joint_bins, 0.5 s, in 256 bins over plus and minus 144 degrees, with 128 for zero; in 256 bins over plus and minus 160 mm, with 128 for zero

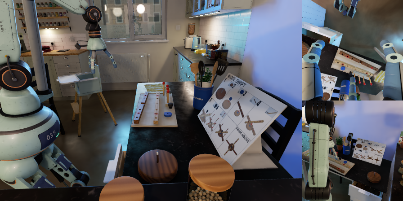R joints -41 -5 119 -6 60 -46, 264 221 331, 0 0 -100, 0 100 0, 142, tips 0 -82 147, 71 41 147, -71 41 147. Torso joints 275. Base. Camera 650 -651 527, -12 91 -40, 99 12 -3

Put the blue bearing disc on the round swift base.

128 128 128 128 128 128 255 128 128 128 128 128 128 128 128 128 128 214 189 128
